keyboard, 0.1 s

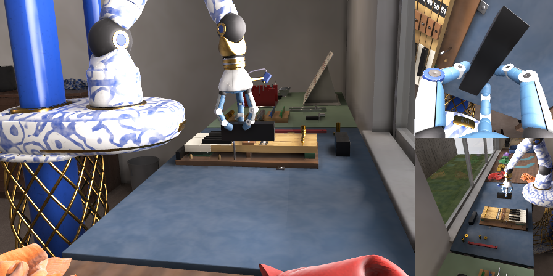R 73 228 1118, 4 100 0, -23 1 -97, 42, tips 0 -34 147, 20 17 145, -20 17 144. Base. Camera 1137, -1 23 97, 100 5 0

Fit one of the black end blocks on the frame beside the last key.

> a4 w18 x15
